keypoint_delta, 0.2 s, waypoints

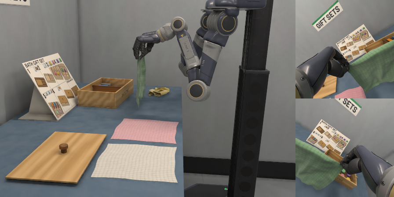R -23 178 1670, -41 91 -5, -91 -40 8, 0, tips 13 43 122, 21 46 124, 2 47 125, -13 47 122, -28 49 109. L -42 178 1448, -40 91 12, 91 41 -8, 0, tips 17 -35 123, 21 -48 125, 6 -45 124, -13 -47 122, -27 -49 109. Base. Camera 475, 0 26 97, 100 -2 0

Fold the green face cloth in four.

Rt507526486i497482491m503491495l500500500 L500500500504502499496498500t502469485i497519490m499508495r500499500l500499500 B500500500
